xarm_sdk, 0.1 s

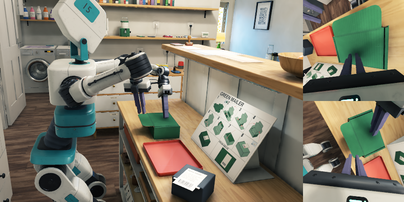R 374 -48 947, 20 10 -97, 83 -55 11, 14. L 526 14 889, -1 -47 -88, 1 88 -47, 14. Base. Camera 132 -1316 1400, 22 93 -29, 98 -22 3
right.set_servo_cartesian([373.7, -48.2, 947.3, 173.6, -11.2, 57.7])
right.set_gripper_position(95)
left.set_servo_cartesian([525.9, 14.4, 889.3, -151.8, -0.1, 179.0])
left.set_gripper_position(91)
base.move(0.0, 0.0, 0.0)

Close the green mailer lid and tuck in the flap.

right.set_servo_cartesian([373.6, -15.4, 927.1, 172.3, -5.4, 74.4])
left.set_servo_cartesian([525.8, 14.9, 886.2, -152.0, -0.1, 178.9])
left.set_gripper_position(95)
